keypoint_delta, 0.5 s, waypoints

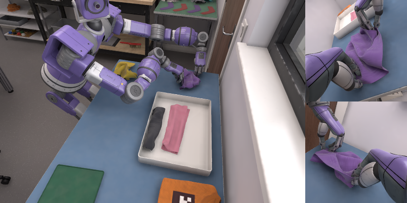R 184 728 965, 24 96 11, 93 -20 -32, 0, tips 13 40 125, 22 49 125, 5 49 127, -13 47 121. L 312 747 1063, 1 100 0, 6 0 100, 10, tips 15 -31 125, 21 -57 125, 4 -55 125, -13 -47 121. Base. Camera 762, 2 69 72, 100 -3 0

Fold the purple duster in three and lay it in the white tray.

R500501501501499498501499498t507541477i496476488m500486492r500500500 L501503498497501490498501510t501487499i500510499m500507500r500500500 B500500500
